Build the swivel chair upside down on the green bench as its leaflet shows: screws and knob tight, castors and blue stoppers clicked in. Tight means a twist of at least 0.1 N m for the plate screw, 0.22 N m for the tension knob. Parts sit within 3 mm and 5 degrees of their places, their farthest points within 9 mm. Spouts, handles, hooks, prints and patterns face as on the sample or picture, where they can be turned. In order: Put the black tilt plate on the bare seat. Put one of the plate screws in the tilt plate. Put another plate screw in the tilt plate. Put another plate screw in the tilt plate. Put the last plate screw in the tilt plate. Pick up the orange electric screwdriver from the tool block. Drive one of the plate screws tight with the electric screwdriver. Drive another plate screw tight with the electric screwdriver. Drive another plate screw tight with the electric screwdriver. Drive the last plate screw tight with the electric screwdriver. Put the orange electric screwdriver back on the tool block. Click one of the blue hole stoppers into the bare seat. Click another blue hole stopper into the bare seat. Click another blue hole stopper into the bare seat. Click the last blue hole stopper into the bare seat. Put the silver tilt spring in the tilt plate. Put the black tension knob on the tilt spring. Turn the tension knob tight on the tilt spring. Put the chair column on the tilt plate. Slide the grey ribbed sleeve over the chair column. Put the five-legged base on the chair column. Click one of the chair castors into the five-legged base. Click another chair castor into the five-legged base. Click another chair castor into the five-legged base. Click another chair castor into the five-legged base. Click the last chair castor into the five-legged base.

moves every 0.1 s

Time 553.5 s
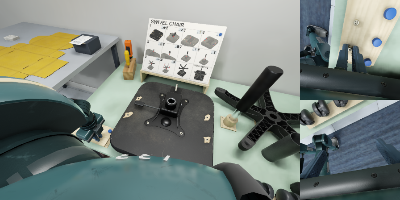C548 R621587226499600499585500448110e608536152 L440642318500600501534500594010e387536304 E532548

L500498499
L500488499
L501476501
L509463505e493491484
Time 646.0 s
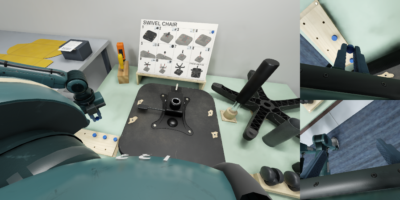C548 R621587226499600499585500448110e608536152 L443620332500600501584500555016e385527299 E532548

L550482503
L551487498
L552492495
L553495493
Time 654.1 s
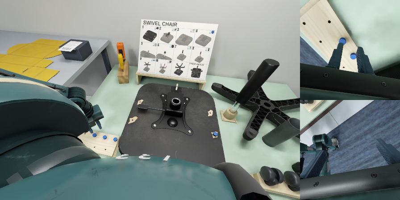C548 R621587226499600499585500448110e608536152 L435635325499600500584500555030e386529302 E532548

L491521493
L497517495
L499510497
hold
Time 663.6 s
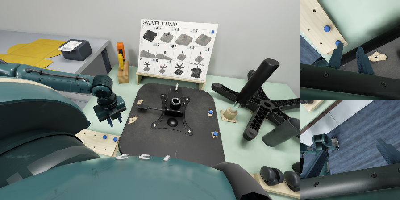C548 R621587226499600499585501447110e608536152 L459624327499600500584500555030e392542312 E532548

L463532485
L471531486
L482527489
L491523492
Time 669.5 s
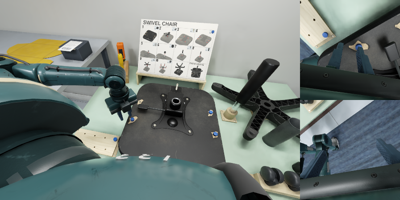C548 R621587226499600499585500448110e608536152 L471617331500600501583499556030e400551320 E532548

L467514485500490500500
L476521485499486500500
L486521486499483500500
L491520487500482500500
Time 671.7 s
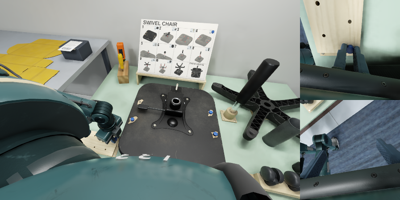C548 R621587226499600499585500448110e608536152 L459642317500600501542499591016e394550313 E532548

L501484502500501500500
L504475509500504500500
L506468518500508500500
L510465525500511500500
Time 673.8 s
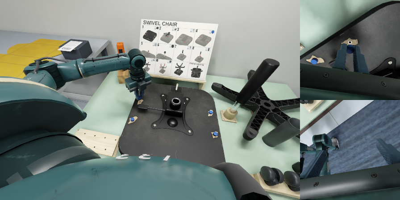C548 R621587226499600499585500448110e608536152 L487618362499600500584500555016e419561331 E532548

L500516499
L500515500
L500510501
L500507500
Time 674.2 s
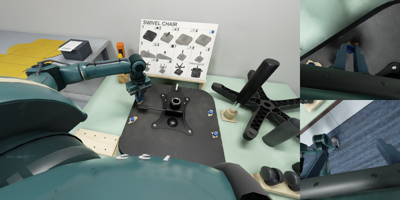C548 R621587226499600499585500448110e608536152 L487624362499600500584500555016e420563331 E532548

L500507500
L500507500
L500507500
L500508500
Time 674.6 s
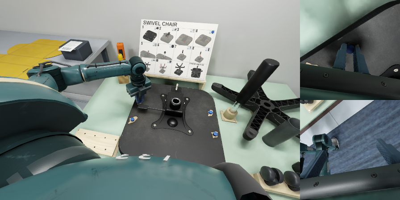C548 R621587226499600499585501448110e608536153 L487626362500600501583500555016e420564331 E532548

L500511500
L500514499
L500516499
L500516499499500500500
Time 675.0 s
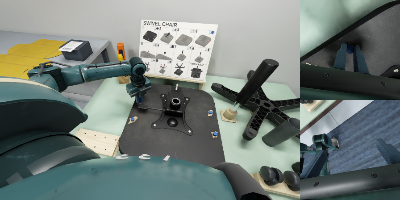C548 R621587226499600500585501448110e608536153 L487626363500600501583500555016e420564331 E532548

hold
hold
L500512499
L500508499
L500504500
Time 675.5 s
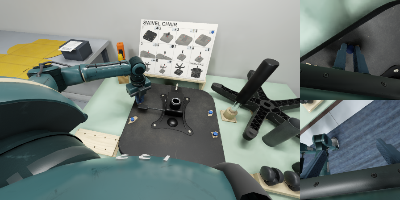C548 R621587226499600499585501448110e608536153 L487626362500600501583500555016e420564331 E532548

L500501500499500500514
hold
hold
hold
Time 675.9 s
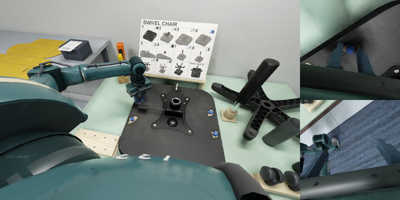C548 R621587226499600499585500447110e608536152 L487626362500600500583500555030e420564330 E532548

L500498500
L500488500
L499477499
L491470493501498500500
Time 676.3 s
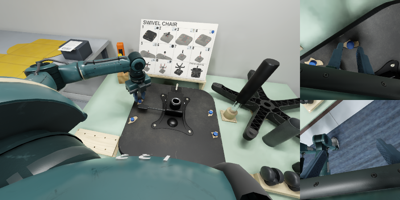C548 R621587226499600499585500447110e608536152 L487619362500600500583500555030e419562331 E532548

L481469485500496500500
L471475477500494500500
L465484472500492500500
L461490471499491500500
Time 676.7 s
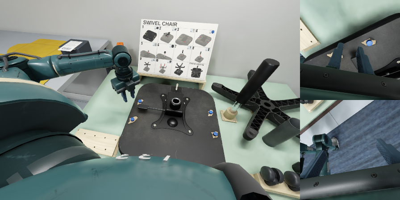C548 R621587226499600499585500448110e608536152 L474610351500600501577499564030e406554325 E532548

L459492473499491500500
L457494475500492500500
L456496476500492500500
L455499479499492500500
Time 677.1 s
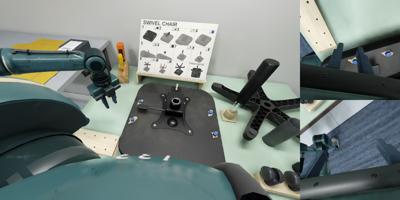C548 R621587226499600499585500448110e608536152 L455607341500600501569499573030e391538310 E532548

L454501483499492500500e481461461
L452502484499492500500e485464459
L453502484500491500500e489465459
L454503485500492500500e494469463
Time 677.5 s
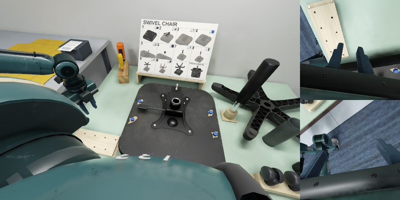C548 R621587226499600499585500447110e608536152 L434608334500600501559499581030e383521292 E532548

L458503487500493500500
L469502490500494501500
L480501493
L490501497500499500500
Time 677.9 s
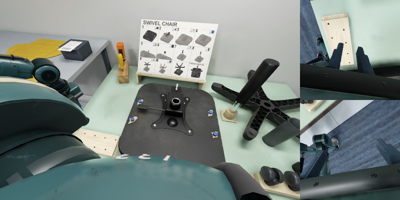C548 R621587226499600499585500448110e608536152 L422609330500600501553500585030e383513282 E532548

L497500500500499500500
L500500501
hold
hold
hold
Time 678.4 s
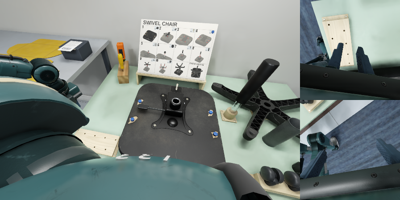C548 R621587226499600499585500448110e608536152 L422609330500600501552500585030e383512281 E532548

B501500504
B504499516
B509497533
B514495549
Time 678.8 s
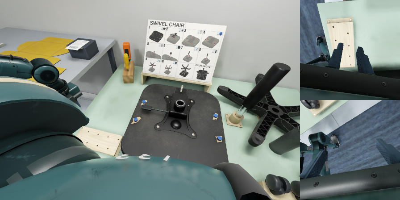C548 R621587226499600499585500447110e606536150 L422609330500600501553500585030e383513283 E532548

B517494560
B519494565
B519494565
B517494559
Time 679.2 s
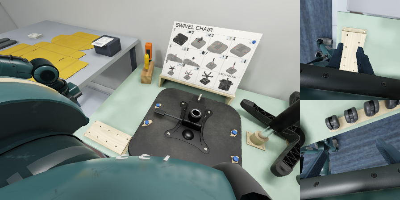C548 R621587226499600499585500448110e606536149 L422609330500600501553500585030e383512283 E532548

B513495548
B509497533
B504499515
hold
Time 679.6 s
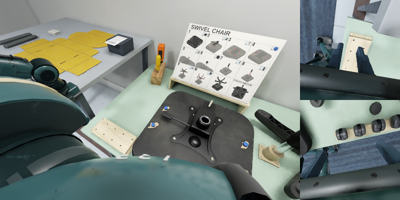C548 R621587226499600499585500447110e609536152 L422609330500600501553500585030e383512281 E532548

hold
B500500501 E495500
E476498
E445496
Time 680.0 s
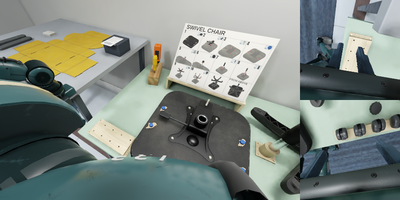C548 R621587232499600499588500452110e612536158 L417609326500600501548500588030e380513275 E529548

E411493
E383491
E367490
E366490
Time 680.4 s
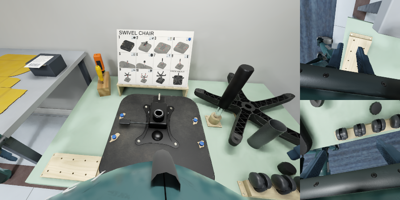C546 R606588289500600499600500499110e634537219 L382610275499600500501500600030e374513213 E501546

E381491
E408493
E444495
hold
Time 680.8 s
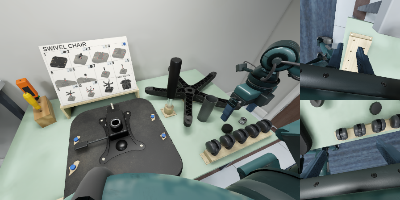C544 R577588323500600499593500536110e628538269 L374611227499600500464500593030e389514167 E479544

hold
hold
hold
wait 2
R510505507500504500460
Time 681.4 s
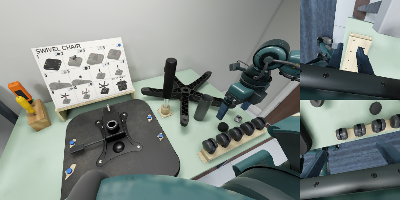C544 R575588325500600499592500538110e628538272 L374611225499600500462500592030e391514165 E478544

R521512515500508500460
R531518521500512500460
R538521526500515500460
R542522529501516500463
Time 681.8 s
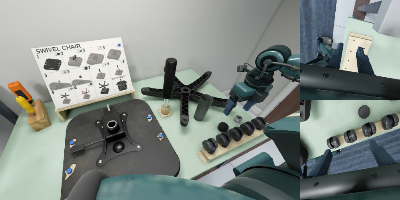C544 R587595334499600498598501522078e628537271 L374611225499600500462500592030e391514165 E478544

R541522529501515500500
R541523528501515500500
R542523529501516499500
R542523529501516499500
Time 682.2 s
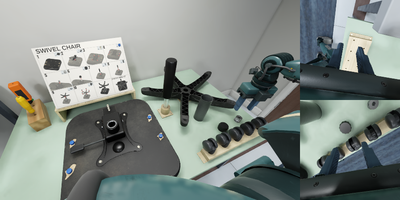C544 R606605346499600499600501498050e627537275 L374611225499600500462500592030e391514165 E478544

R540523529501516500500
R539526528501515500500
R536530526501514500500
R527538520500511500500
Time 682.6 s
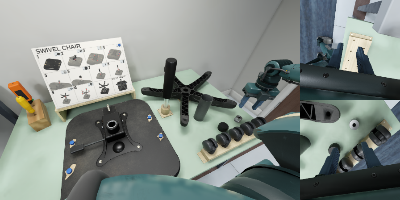C544 R623617358499600500597501476050e623540286 L374611225499600500462500592030e391514165 E478544

R517543513500507499500
R508536507501503499500
R502524503
R500512500
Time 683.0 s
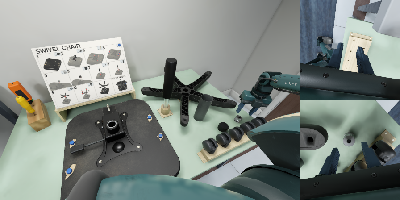C544 R628632361499600500595501470050e619544294 L374611225499600500462500592030e391514165 E478544

R499504500
hold
hold
hold
R499513501
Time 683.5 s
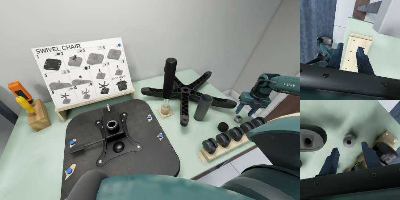C544 R627633361499600500595501470050e619544294 L374611225499600500462500592030e391514165 E478544

R499525501
R499529500
R500524499e493508511
R500514500e494502509
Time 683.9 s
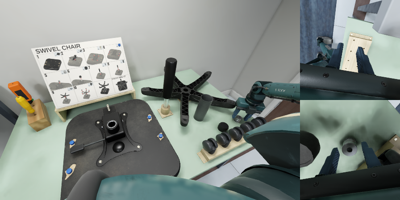C544 R627644361499600500595501470050e616548299 L374610225499600500462500592030e391514164 E478544

Re498501503
R500500500
R500500499500500500460
R500500500500500500460
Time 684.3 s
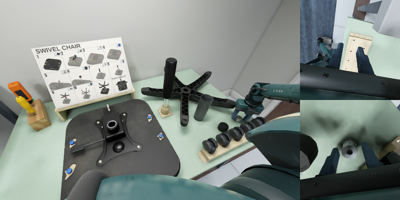C544 R627645361499600500595501470045e616548299 L374611225499600500462500592030e391514165 E478544

R500500500500500500460
R500500500500500500464
hold
hold
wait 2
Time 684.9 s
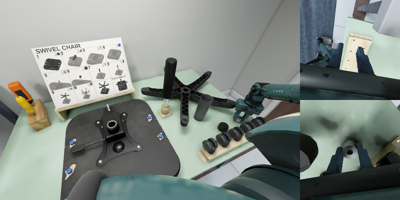C544 R627645361499600501595501470030e616548299 L374611225499600500462500592030e391514165 E478544

R500487500
R499473500
R494460498
R487455496500501500500
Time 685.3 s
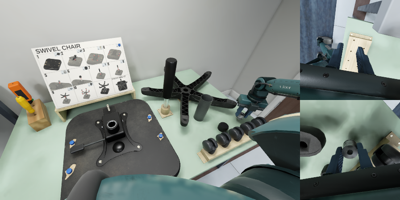C544 R626635361499600501595501470030e619544295 L374611225499600500462500592030e391514164 E478544

R472463492500503500500
R458477488499504500500
R451485486499504501500
R449488484500504501500
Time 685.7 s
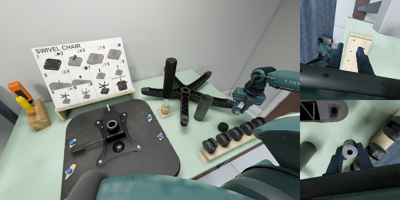C544 R610622356500600500594501465030e623540287 L374611225499600500462500592030e391514164 E478544

R448490484500505500500
R449490485499505500500
R448490484499504501500
R448490484500504501500
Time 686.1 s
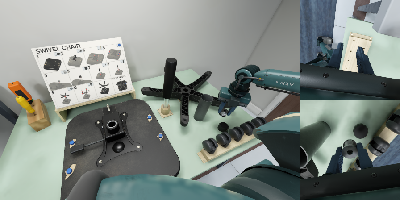C544 R588618349500600500591500459030e623540287 L374611225499600500462500592030e391514164 E478544

R449490484500505501500
R449489485500505500500
R449489485500504500500
R449489485499504500500
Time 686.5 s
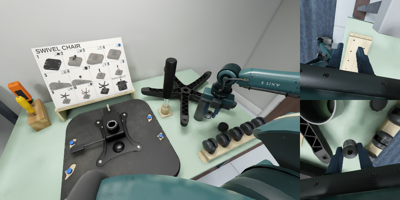C544 R565613343500600500588500453030e620541293 L374611225499600500462500592030e391514165 E478544

R448490485499505501500e484503528
R448490487500505501500e479501531
R448489490500505500500e474502534
R448490493500505500500e469502536
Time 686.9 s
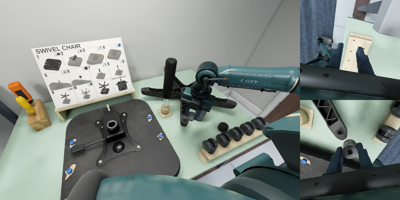C544 R543609337500600500585500447030e611543306 L374611225499600500462500592030e391514165 E478544

R446491498500505501500e462503537
R446492502500504501500e459504535
R446493506500504500500e456503533
R447493510500505500500e452500530
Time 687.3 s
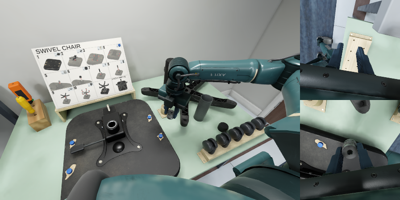C544 R519605337500600499581500441030e593544322 L374611225499600500462500592030e391514165 E478544

R448493514500505500500
R449494516500504501500
R449494517500504501500
R449494517501505500500
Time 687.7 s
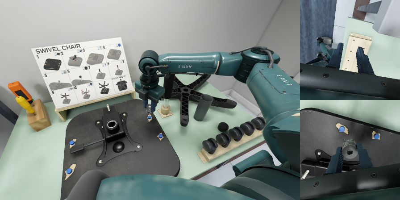C544 R497602344499600498577499436030e571544332 L374611225499600500462500592030e391514165 E478544

R449494518501505500500
R449494518501504501500
R449495518501504501500
R449495518501504501500
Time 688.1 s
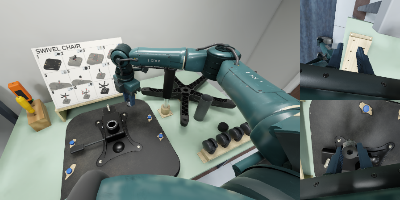C544 R474600351500600499572500430030e548544334 L374611225499600500462500592030e391514165 E478544

R450499517500503500500
R454503515500502500500
R465506510501501501500
R478506506
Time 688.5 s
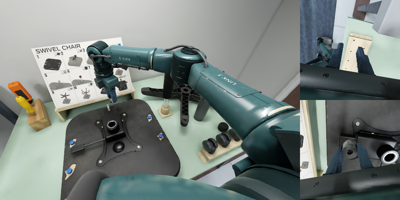C544 R455601357499600498569499428030e525544330 L374611225499600500462500592030e391514165 E478544

R490504504
hold
hold
hold
